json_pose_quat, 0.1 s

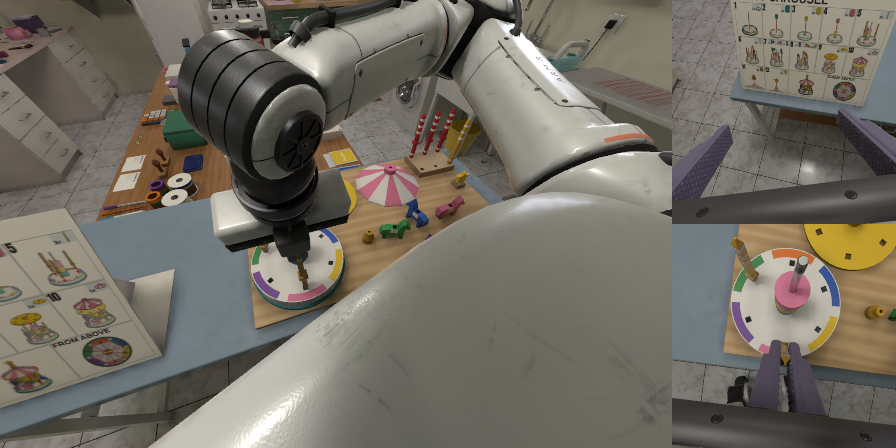R 320 -110 184, 23 -8 -97, -33 -95 0, 9. L 234 420 351, 64 0 -76, 0 -100 0, 128. Base. Head -37 52. Camera 130 -46 497, 49 -38 -78, -61 -80 0
{"right": {"position": [0.320, -0.110, 0.184], "rotation": [0.020, 0.979, -0.164, 0.119], "gripper": 0.009}, "left": {"position": [0.234, 0.420, 0.351], "rotation": [0.001, 0.939, -0.001, 0.343], "gripper": 0.128}, "base": [0.000, 0.000, 0.000], "head": [-0.651, 0.901]}

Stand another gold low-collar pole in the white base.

{"right": {"position": [0.320, -0.109, 0.181], "gripper": 0.000}, "head": [-0.649, 0.901]}
